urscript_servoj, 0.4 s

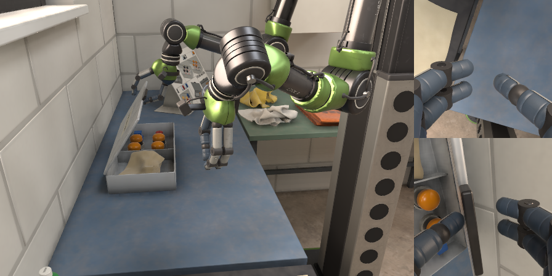R joints -11 11 99 -2 -102 10, 634 -135 252, 74 1 -67, 67 1 74, 30, tips 0 -26 145, 12 21 146, -12 21 146. L joints 34 2 114 48 -114 91, 444 366 263, 14 0 -99, 29 -96 4, 19, tips 0 19 145, 12 -17 146, -12 -17 146. Torso joints 797. Base. Camera 498 1004 594, -7 -91 -41, -100 8 -1
servoj([-0.1903, 0.1850, 1.7232, -0.0263, -1.7751, 0.1692]) # right
rq_move(195) # right
set_thumb([0.000, -0.026, 0.145]) # right
set_index([0.012, 0.021, 0.146]) # right
set_middle([-0.012, 0.021, 0.146]) # right
servoj([0.6020, 0.0350, 1.9883, 0.8334, -1.9944, 1.5903]) # left
rq_move(217) # left
set_thumb([0.000, 0.019, 0.145]) # left
set_index([0.012, -0.017, 0.146]) # left
set_middle([-0.012, -0.017, 0.146]) # left
set_torso([0.797])
set_base([0.000, 0.000, 0.0000])

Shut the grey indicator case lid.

servoj([-0.2082, 0.0664, 1.8018, -0.0375, -1.6757, 0.1865]) # right
rq_move(255) # right
set_thumb([0.000, -0.001, 0.136]) # right
set_index([0.012, 0.003, 0.140]) # right
set_middle([-0.012, 0.003, 0.139]) # right
set_thumb([0.000, 0.019, 0.146]) # left
set_base([0.000, 0.000, 0.0001])
